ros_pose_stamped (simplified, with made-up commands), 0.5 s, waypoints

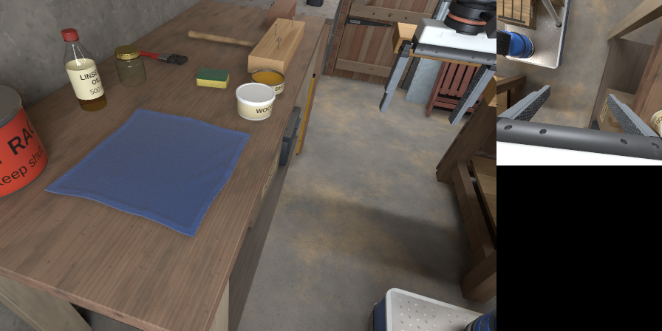R 346 478 1050, 0 1 -100, -6 100 1, 128. Camera -264 673 1371, 71 18 -68, 30 -95 5
pose: {position: {x: 0.3464, y: 0.4781, z: 1.0496}, orientation: {x: -0.029, y: 1.000, z: 0.004, w: 0.000}}
gripper: {position: 0.1280}

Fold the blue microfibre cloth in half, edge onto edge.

pose: {position: {x: 0.2861, y: 0.6223, z: 1.0228}, orientation: {x: -0.298, y: 0.953, z: 0.053, w: 0.028}}
